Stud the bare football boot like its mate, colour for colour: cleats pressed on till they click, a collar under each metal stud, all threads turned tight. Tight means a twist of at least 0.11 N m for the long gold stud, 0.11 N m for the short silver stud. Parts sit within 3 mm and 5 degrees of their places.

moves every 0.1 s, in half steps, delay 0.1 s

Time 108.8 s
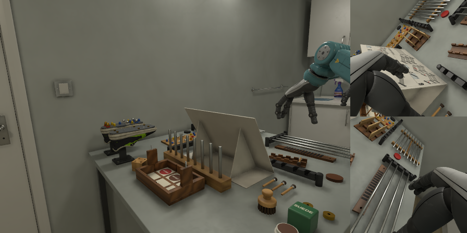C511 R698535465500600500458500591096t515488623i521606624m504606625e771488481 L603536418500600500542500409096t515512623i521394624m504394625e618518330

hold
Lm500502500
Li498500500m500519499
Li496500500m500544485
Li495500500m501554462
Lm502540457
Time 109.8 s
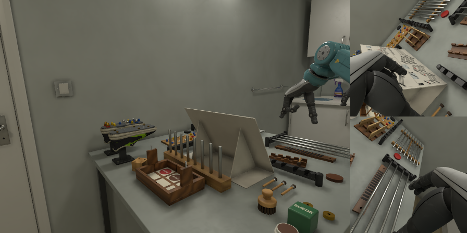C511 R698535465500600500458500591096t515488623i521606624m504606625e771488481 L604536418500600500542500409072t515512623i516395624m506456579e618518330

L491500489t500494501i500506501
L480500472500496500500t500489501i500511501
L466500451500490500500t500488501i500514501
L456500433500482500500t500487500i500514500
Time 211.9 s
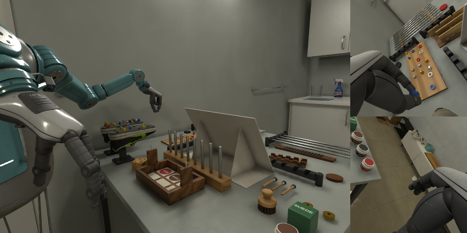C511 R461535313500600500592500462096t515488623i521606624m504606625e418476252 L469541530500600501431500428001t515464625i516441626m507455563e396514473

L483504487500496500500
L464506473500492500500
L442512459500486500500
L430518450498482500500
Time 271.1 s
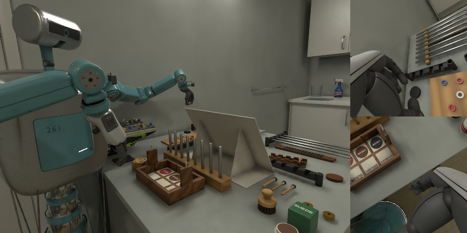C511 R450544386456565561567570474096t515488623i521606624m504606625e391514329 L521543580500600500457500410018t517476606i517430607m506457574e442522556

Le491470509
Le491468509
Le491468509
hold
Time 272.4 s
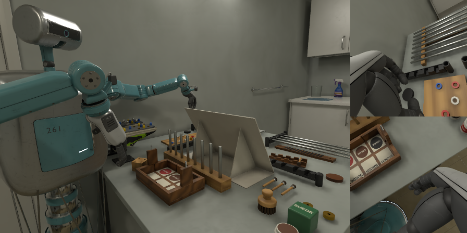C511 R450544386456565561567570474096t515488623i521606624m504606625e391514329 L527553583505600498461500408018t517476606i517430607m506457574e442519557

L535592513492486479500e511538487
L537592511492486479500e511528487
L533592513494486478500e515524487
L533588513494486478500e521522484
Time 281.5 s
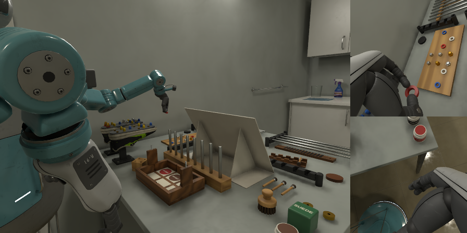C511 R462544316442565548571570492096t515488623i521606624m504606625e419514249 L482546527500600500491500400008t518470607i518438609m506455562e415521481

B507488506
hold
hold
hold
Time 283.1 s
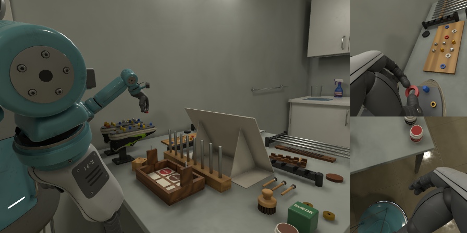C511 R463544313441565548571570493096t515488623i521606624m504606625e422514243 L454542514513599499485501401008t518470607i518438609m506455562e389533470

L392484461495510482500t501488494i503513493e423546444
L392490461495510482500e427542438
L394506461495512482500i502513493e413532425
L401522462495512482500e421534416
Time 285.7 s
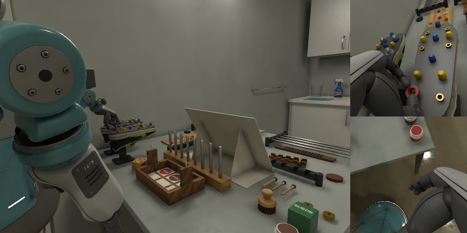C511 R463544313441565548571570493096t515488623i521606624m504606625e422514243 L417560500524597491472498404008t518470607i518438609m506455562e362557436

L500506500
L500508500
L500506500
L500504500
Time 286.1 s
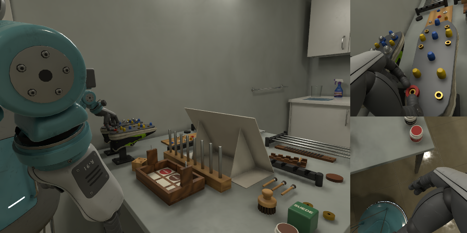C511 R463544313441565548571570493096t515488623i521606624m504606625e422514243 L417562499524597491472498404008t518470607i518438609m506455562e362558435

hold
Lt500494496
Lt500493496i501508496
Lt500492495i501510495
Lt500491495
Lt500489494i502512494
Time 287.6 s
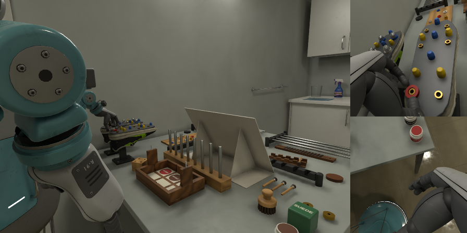C511 R463544313441565548571570493096t515488623i521606624m504606625e422514243 L417562499524597491472498404016t518475607i517432609m506456565e362558435

Lm500500506
L500488502m500500506
L502466502
L510442505i500499500
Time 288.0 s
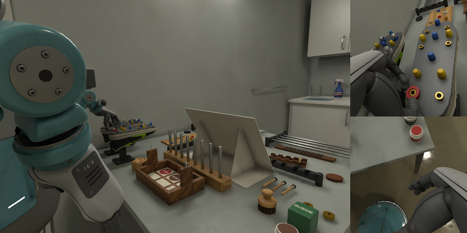C511 R463544313441565548571570493096t515488623i521606624m504606625e422514243 L416561500524597491472498404017t517476606i517431608m506456573e362558435

L523424510500498502500
L544422520500494506500
L567436531503490508500
L586458539503488510500
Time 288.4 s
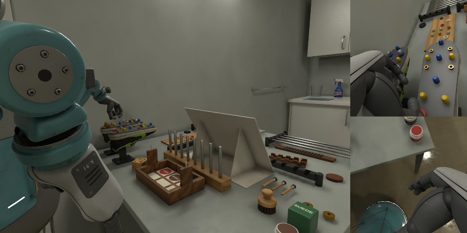C511 R463544313441565548572570493096t515488623i521606624m504606625e422514243 L423546503522597492475498403018t517476606i517430608m506456574e363549447

L596478544503486512500
L600494548505486512500
L600502548505486512500
L598506546505486510500
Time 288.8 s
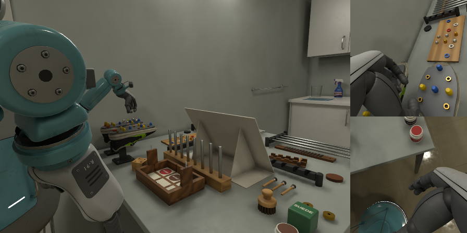C511 R463544313441565548571570493096t515488623i521606624m504606625e422514243 L443542512514599496485498401018t517476606i517430608m506456574e377538464

L598510546503486512500
L598512548503486512500
L600514548503486512500
L596514546503488510500
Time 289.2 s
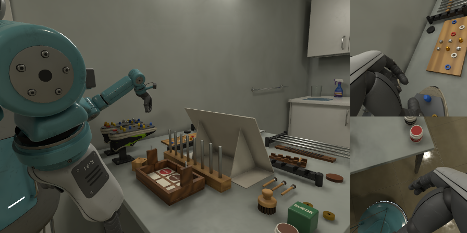C511 R463544313441565548572570493096t515488623i521606624m504606625e422514243 L463544522505600498495498400018t517476606i517430608m506456574e396529473

L588514543503490508500
L571516536502492504500
L557518529502496502500
L536516519
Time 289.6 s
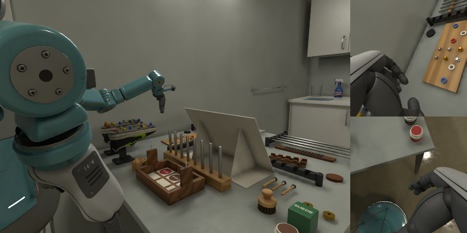C511 R463544313441565547572570493096t515488623i521606624m504606625e422514243 L480547530500600499502499400018t517476606i517430608m506456574e415520475

L515508509
hold
hold
hold
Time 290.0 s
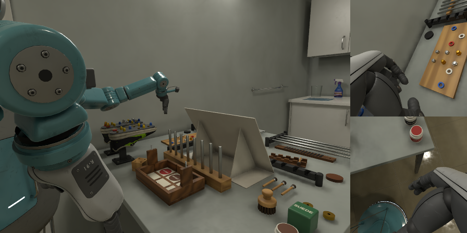C511 R463544313441565548572570493096t515488623i521606624m504606625e422514243 L483548532500600500502500400018t517476606i517430608m506456574e420518475

B500501500
B497505498
B493512494
B488521490
B483529487
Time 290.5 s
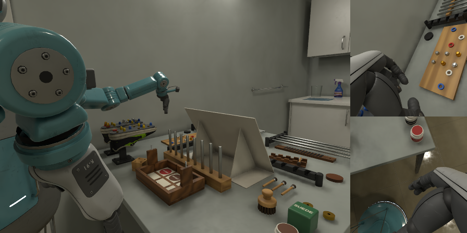C511 R463544315441565548571570492096t515488623i521606624m504606625e421514246 L484548533500600500501500400018t517476606i517430608m506456574e420518477

B479537484
B476543481
B473549478
B471553476
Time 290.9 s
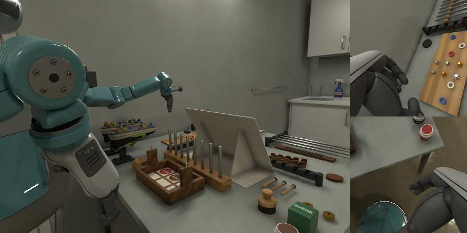C511 R458544328444565551571570489096t515488623i521606624m504606625e413514261 L490548545500600500497500400018t517476606i517430608m506456574e424518492

B469557475
B468559474
B468559473
B468558474
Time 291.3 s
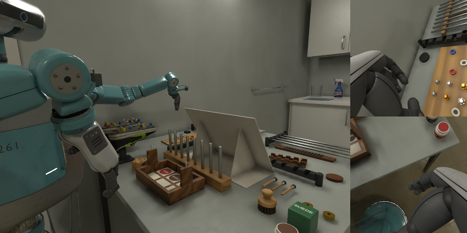C511 R453544349448565555570570483096t515488623i521606624m504606625e403514285 L501548564500600500489500401018t517476606i517430608m506456574e431518515

B469556475
B471553476
B473548478
B476542481
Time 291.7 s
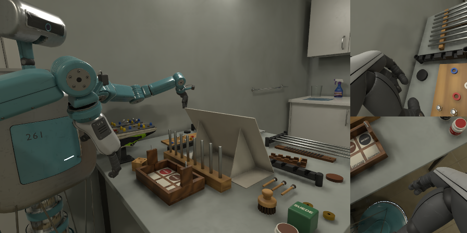C511 R449544371452565559568569478096t515488623i521606624m504606625e394514311 L514548581500600500481500402018t517476606i517430608m506456574e441518538

B480536484
B484529487
B489521491
B493512495
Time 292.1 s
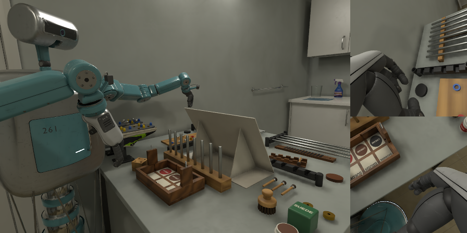C511 R448544386455566561567570474096t515488623i521606624m504606625e390514328 L523548592500600500476500403018t517476606i517430608m506456574e448518553

hold
hold
hold
hold
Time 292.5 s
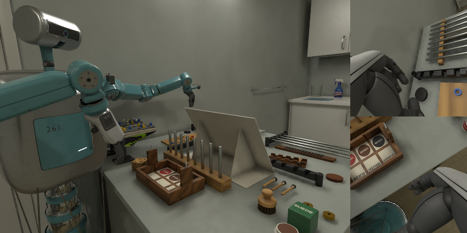C511 R447544388456565561567570474096t515488623i521606624m504606625e389514332 L525548594500600500475500403018t517476606i517430608m506456574e449518556

hold
hold
hold
hold
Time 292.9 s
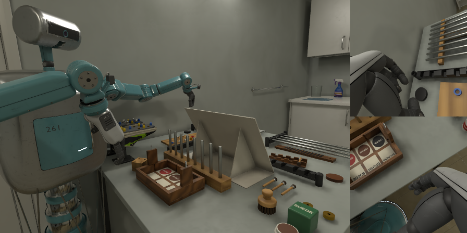C511 R448544388456565561567570474096t515488623i521606624m504606625e389514332 L525548593500600500475500403018t517476606i517430608m506456574e449518556

Le494492502
Le497480506
Le495478506
Le495478506
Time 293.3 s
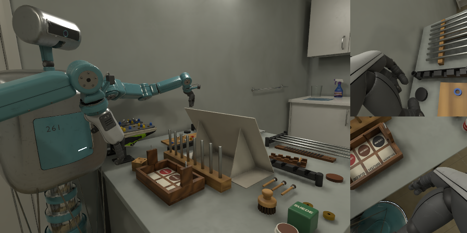C511 R448544388456565562567570474096t515488623i521606624m504606625e389514332 L525548594500600500475500403018t517476606i517430608m506456574e448516556

hold
hold
hold
hold
L506518503500498498500
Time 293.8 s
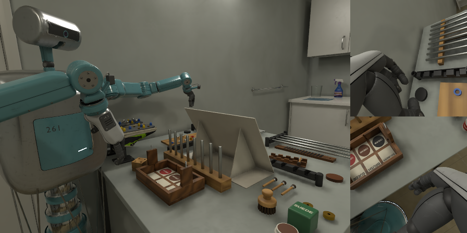C511 R448544388456565562567570474096t515488623i521606624m504606625e389514332 L525548594500600500475500403018t517476606i517430608m506456574e448513557

L515538509500496494500
L519560510497492486500e502524496
L519576510496486478500e496540496
L517590511496482474500e492550495
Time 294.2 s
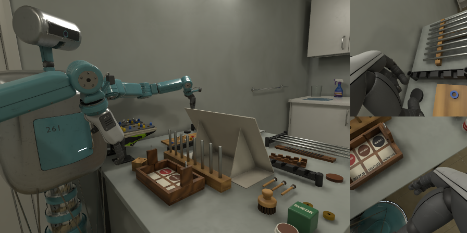C511 R448544388456565561567570474096t515488623i521606624m504606625e389514332 L528555595505600499478500402018t517476606i517430608m506456574e448515556

L517594511496482472500e492544495
L519596510496480470500e493538493
L517594511498480470500e499532492
L517588511500482472500e507530489
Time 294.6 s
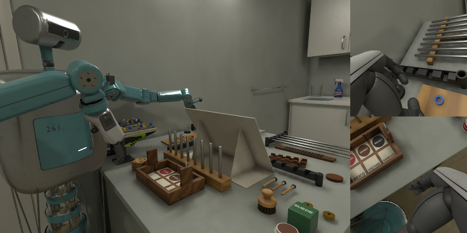C511 R448544388456565561567570474096t515488623i521606624m504606625e389514332 L532575597524597498492500400018t517476606i517430608m506456574e447524555

L517578509500486476500
L517564507499490484500
L515548507
L510524505502498498500
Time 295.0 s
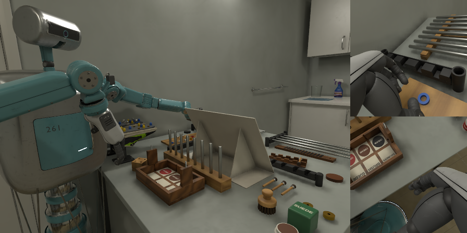C511 R448544388456565561567570474096t515488623i521606624m504606625e389514332 L536591599540592501502500400018t517476606i517430608m506456574e450530552

hold
hold
hold
hold
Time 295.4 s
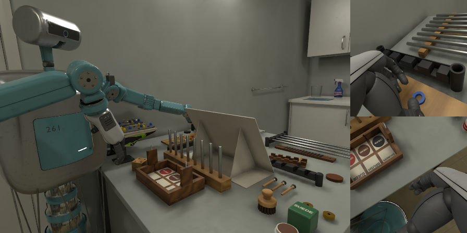C511 R448544388456565561567570474096t515488623i521606624m504606625e389514332 L538594600541591502503501400018t517476606i517430608m506456574e452531550

hold
hold
hold
L500500498
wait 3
L502514502
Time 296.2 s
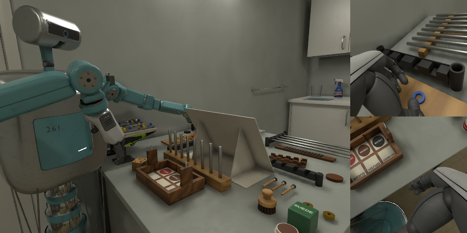C511 R448544388456565562567570474096t515488623i521606624m504606625e389514332 L538594599541591502503501400018t517476606i517430608m506456574e452531550

L506526501
L508528501
L510524499
L508520499
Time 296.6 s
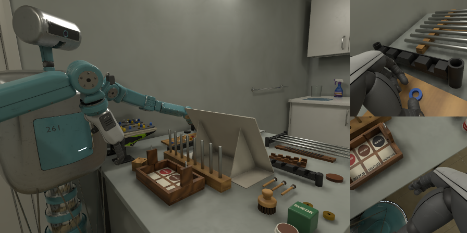C511 R448544388456565561567570474096t515488623i521606624m504606625e389514332 L539598600541591502503500400018t517476606i517430608m506456574e455534548

L506516500
L504512500
L504508500
Lt500501501
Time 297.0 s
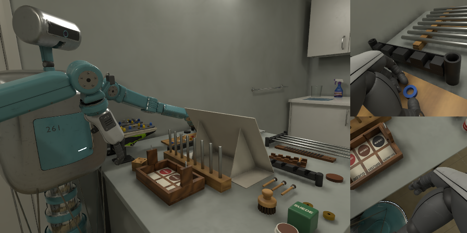C511 R448544388456565561567570474096t515488623i521606624m504606625e389514332 L540601600541591502503501400017t517476606i517430608m506456574e458536544

hold
hold
Lt500496501i500505500
hold
Li500505500
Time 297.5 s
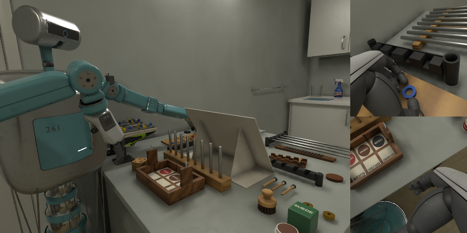C511 R447544388456565562567570474096t515488623i521606624m504606625e389514332 L541601600541591502503500400016t517475606i517431607m506456574e459536544

Lt500497500i500505500
Li501505500
Li500502500
Lt500498499i501503498m500500499
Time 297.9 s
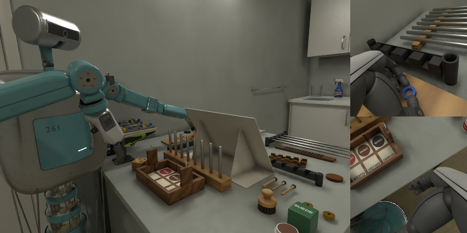C511 R447544388456565562567570474096t515488623i521606624m504606625e389514332 L541601599541591502503500400010t518472606i518437608m506456574e459536544

Lt500494498i501506497m500500497
Lt500491496i502510495
Lm500500497
Lt500489496i502512495m500500497
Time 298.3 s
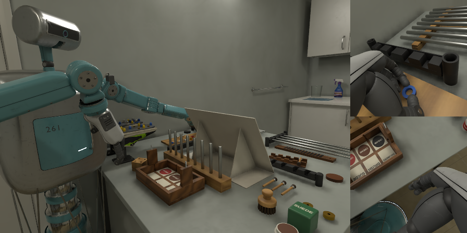C511 R447544388456565562567570474096t515488623i521606624m504606625e389514332 L541601599541591502503500400009t519471606i518437607m506456571e459536543

Lm500500497
Lm500500497
hold
Li502512494m500500497
hold
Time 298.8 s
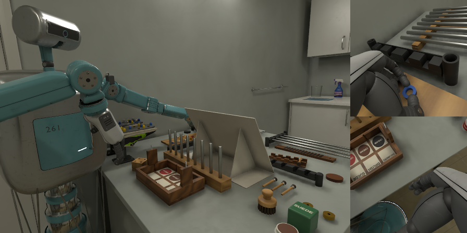C511 R447544388456565562567570474096t515488623i521606624m504606625e389514332 L541601599541591502503501400009t519471607i518437608m506456566e459536544

Lm500500497
L498506500
L496502502
L494496502m500499499
L490488501
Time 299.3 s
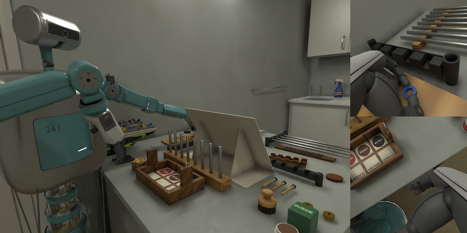C511 R448544388456565562567570474096t515488623i521606624m504606625e389514332 L540601600541591502503500400009t519471607i518437608m506456563e458536544

L490478499t499491495i501510495
L492466499t499495497i501507497e482470528
L494452499498502502500t499496497i501506497e480462528
L489432493499508510500e474460530
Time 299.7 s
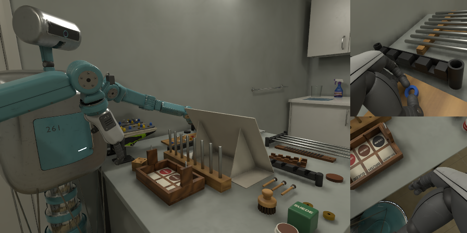C511 R448544388456565562567570474096t515488623i521606624m504606625e389514332 L539596600541591502503501400008t518470606i518438608m506455563e454532548

L483416489500512520500
L481406488500516526500t500496498i501506497
L479404488501520530500t500495497i501507496
L479404488502520530500t500494497i501508496
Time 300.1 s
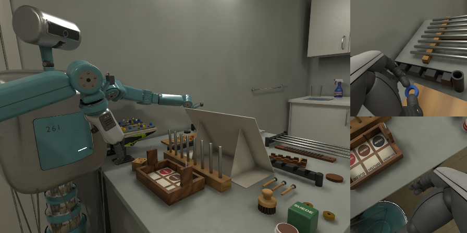C511 R448544388456565562567570474096t515488623i521606624m504606625e389514332 L534578597527596498494500400008t518470607i518438608m506455563e450524554

L479404486504520530500t500493496i501509495
L479410486504518528500t500491496i502510495
L479418488504516526500t500490495i502511494
L479436490503510518500
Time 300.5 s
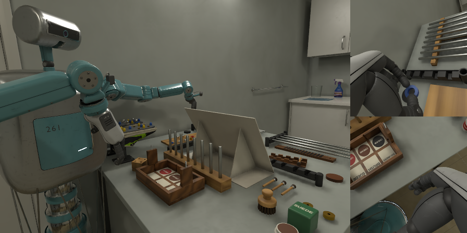C511 R448544388456565562567570474096t515488623i521606624m504606625e389514332 L529559595506600499480500402008t518470607i518438608m506455563e449519555

L481456490503504510500
L488478495
Lt501492495i502510495
L500500500500500500500t500496497i501506497
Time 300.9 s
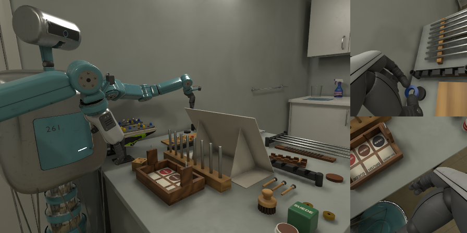C511 R448544388456565562567570474096t515488623i521606624m504606625e389514332 L526551593500600500477500403008t518470607i518438608m506455563e449518556

Lt500497498i501505498
hold
B501498501
B505492504
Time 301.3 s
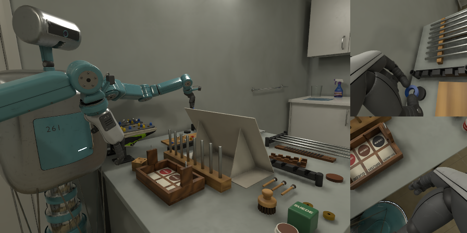C511 R448544388456565561567570474096t515488623i521606624m504606625e389514332 L526551593500600500477500403008t518470607i518438608m506455563e449518556

B510483507
B515474511
B520466514
B524460517
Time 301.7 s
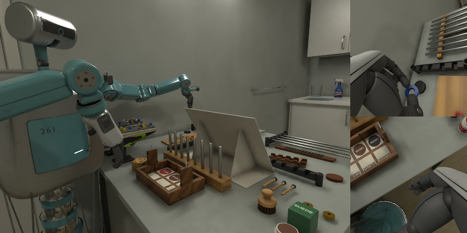C511 R448544380454565560568570476096t515488623i521606624m504606625e391514324 L521551587500600500479500402008t518470607i518438608m506455563e446518550

B527454520
B530449523
B533446524
B535444525
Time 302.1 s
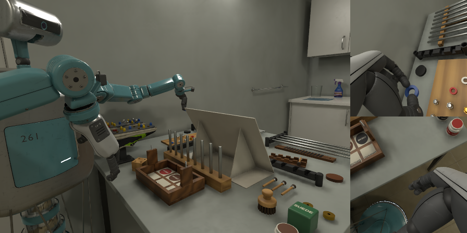C511 R450544362451566557569570480096t515488623i521606624m504606625e396514303 L509551573500600500486500401008t518470607i518438608m506455563e438518531

B535442525
B534442525
B533444524
B532448523
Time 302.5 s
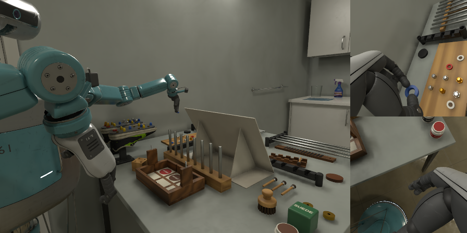C511 R454544339446565553570570485096t515488623i521606624m504606625e405514277 L497551554500600500493500400008t518470607i518438608m506455563e429518507

B530452522
B526457519
B522463516
B517471513
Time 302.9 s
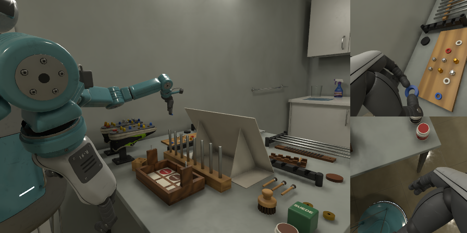C511 R459544320443565550571570490096t515488623i521606624m504606625e414514254 L489551538500600500499500400008t518470607i518438608m506455563e423518486

B512479510
B507487506
hold
hold
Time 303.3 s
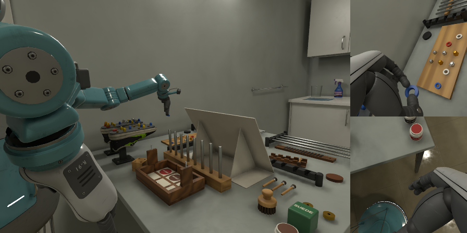C511 R461544313442565548571570492096t515488623i521606624m504606625e419514244 L485551531500600500502500400008t518470607i518438608m506455563e420518476

hold
hold
hold
L481498486500496494500
